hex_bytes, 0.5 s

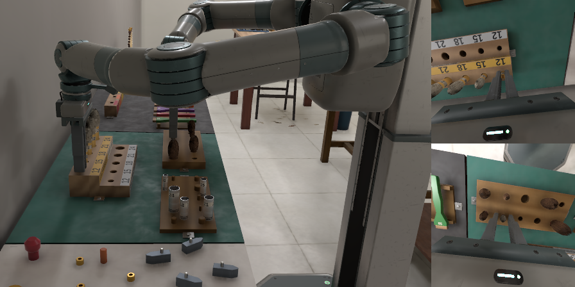R -107 478 1389, 0 100 0, 9 0 -100, 29. L -299 451 1034, 0 100 0, 9 0 -100, 11. Base. Camera 522, 2 34 94, 100 -5 0

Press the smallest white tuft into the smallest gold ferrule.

7FD804800800800800FFE7FE8007FC800800800D04800800800
